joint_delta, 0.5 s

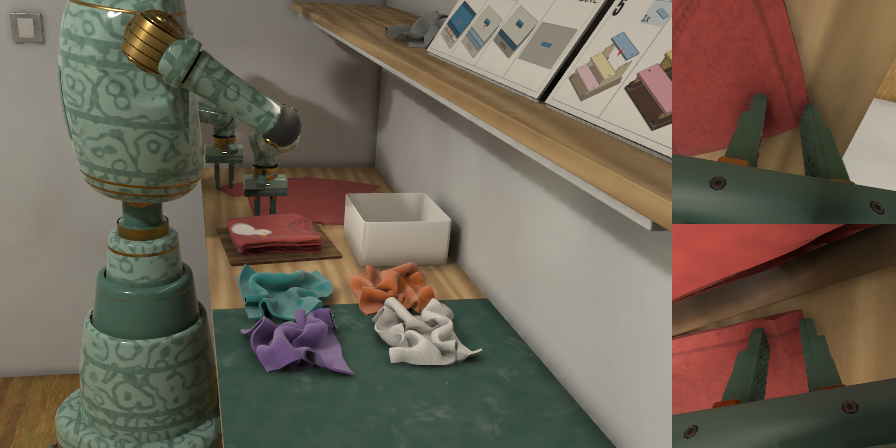R joints 64 1 -110 87 -146 84 -19, 311 49 14, 1 1 -100, -100 -3 -1, 26. L joints -28 39 1 122 63 -100 -39, 216 363 15, 0 1 -100, -100 -2 0, 28. Torso joints 381. Base. Camera 131 -1794 693, 19 92 -35, 98 -18 5

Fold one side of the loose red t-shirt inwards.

R500500503487510494487489 L513501495491504497500488 B500500500
